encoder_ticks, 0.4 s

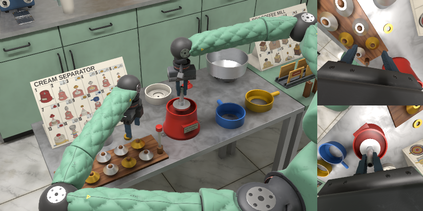R joints 114 19 -100 98 -68 85 -82, 713 97 199, 0 0 -100, 37 93 0, 17. L joints 94 63 -83 114 -85 99 93, 691 341 120, 0 0 -100, 66 -76 0, 71. Torso joints 462. Base. Camera -319 736 1046, 71 -36 -60, -48 -88 -3
3346,2261,912,3162,1275,3020,1113,17,3117,2759,1103,3350,1086,3171,3110,71,462,0,0,2048

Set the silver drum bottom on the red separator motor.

3359,2260,894,3164,1283,3003,1300,0,3117,2759,1103,3349,1086,3172,3109,71,462,0,0,2048
